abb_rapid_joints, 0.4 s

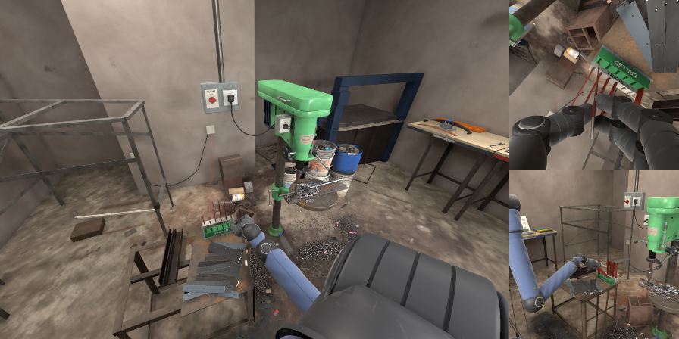R joints -11 17 11 113 1 -54 -95, 714 -538 261, 75 -32 -58, 9 92 -38, 0, tips 0 -10 175, 15 9 177, -15 9 177. Torso joints 827. Base. Head -45 32. Camera 116 -71 1084, 60 -60 -53, -71 -71 0
MoveAbsJ [-10.8,17.2,11.3,113.2,1.1,-53.5,-95.4], vmax, fine, tool0;
g_MoveTo 0.0;
Set_thumb [0.0,-9.9,175.4];
Set_index [15.2,9.3,177.3];
Set_middle [-15.2,9.2,177.4];
Set_torso [826.7];
Set_base [0.0,0.0,0.0];
Set_head [-45.1,32.0];

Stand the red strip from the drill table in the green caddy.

MoveAbsJ [1.4,10.6,10.4,108.7,-1.4,-67.9,-87.5], vmax, fine, tool0;
Set_thumb [0.0,16.3,159.8];
Set_index [15.2,-12.6,166.4];
Set_middle [-15.2,-12.7,166.3];
Set_head [-44.9,31.9];
